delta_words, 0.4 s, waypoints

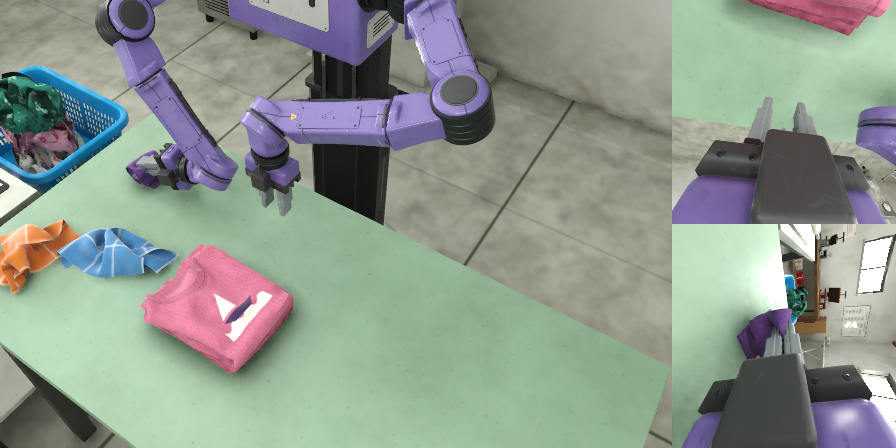R -437 986 1019, -86 31 40, -28 -95 13, 7. L -122 913 833, 0 100 0, -84 0 55, 32. Base. Camera 1835, 0 76 65, 100 0 0

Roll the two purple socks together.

R right 15 down 2 near 6 ccw 2 close 2 L right 0 B500500500
